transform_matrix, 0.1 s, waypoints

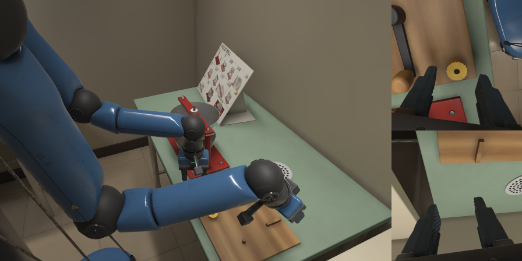R 537 -406 169, 57 -1 -82, 3 100 0, 46. L 457 -97 60, 0 0 -100, -80 59 0, 52. Base. Camera 108 -618 721, 46 67 -58, 82 -58 -2
right matrix: -0.824 0.026 0.566 0.537 0.023 1.000 -0.013 -0.406 -0.566 0.002 -0.824 0.169; gripper: 0.046
left matrix: -0.594 -0.805 -0.001 0.457 -0.805 0.594 0.003 -0.097 -0.002 0.002 -1.000 0.060; gripper: 0.052
base: 0.000 0.000 0.000

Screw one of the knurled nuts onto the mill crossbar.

right matrix: -0.824 0.026 0.566 0.537 0.023 1.000 -0.013 -0.405 -0.566 0.002 -0.824 0.170
left matrix: -0.594 -0.805 0.000 0.456 -0.805 0.594 0.002 -0.096 -0.002 0.002 -1.000 0.049
